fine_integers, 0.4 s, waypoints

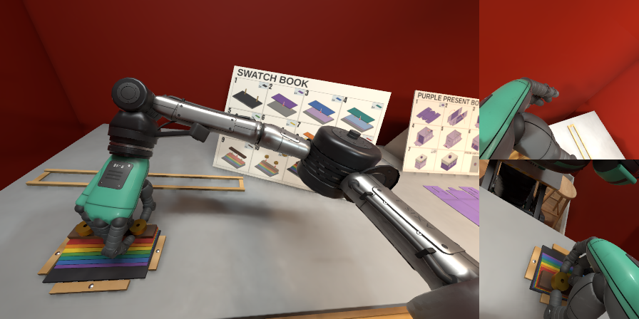R 452 54 22, 0 1 -100, -91 41 0, 14, tips 18 26 106, 17 68 108, 6 43 74, -10 40 66, -22 39 59. L 238 329 386, 80 -48 -36, -48 -87 10, 96, tips 15 12 123, 21 -106 124, 4 -106 125, -13 -107 122, -28 -104 102. Base. Head -20 14. Camera 256 -32 309, 75 -33 -57, -32 -94 13
45194,5356,2207,-17069,26311,56,1410,1757,2634,10650,1717,6757,10783,628,4331,7420,-1015,4038,6624,-2169,3910,5950,23818,32857,38591,22746,-5035,15071,9600,1505,1198,12309,2111,-10566,12424,397,-10619,12530,-1255,-10690,12154,-2813,-10438,10221,0,0,0,-3503,2501

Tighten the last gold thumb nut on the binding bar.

44986,5404,2251,-22320,22190,-61,1038,1763,2898,10523,1789,6279,10664,628,4359,7401,-1017,4041,6531,-2125,3957,5915,23823,32877,38607,22736,-5038,15073,9600,1503,1196,12310,2112,-10562,12425,397,-10616,12531,-1257,-10692,12153,-2814,-10436,10223,12,0,-4,-3475,2497
